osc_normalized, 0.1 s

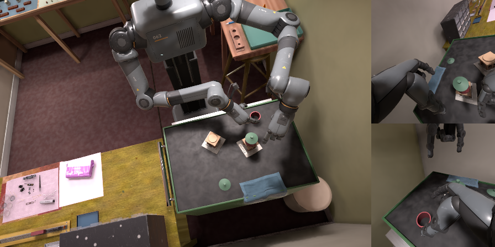R 457 242 121, -18 60 -78, 98 16 -10, 55, tips 17 -2 124, 28 94 125, 6 44 75, -13 40 67. L 605 262 234, -4 -4 -100, -79 62 1, 57, tips 17 4 124, 28 -96 125, 6 -44 75, -13 -41 66. Base. Camera 872 -16 1167, -41 -5 -91, 25 95 -17

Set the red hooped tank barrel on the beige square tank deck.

[-0.003, 0.044, -0.075, 0.000, 0.000, 0.000, -0.14, 0.000, 0.000, 0.000, 0.000, 0.000, 0.000, 0.000, 0.000, 0.000, 0.000, 0.000, 0.000, -0.001, -0.003, -0.001, 0.000, 0.000, 0.000, -0.19, 0.000, 0.000, 0.000, 0.000, 0.000, 0.000, 0.000, 0.000, 0.000, 0.000, 0.000, 0.000, 0.000, 0.000, 0.000]
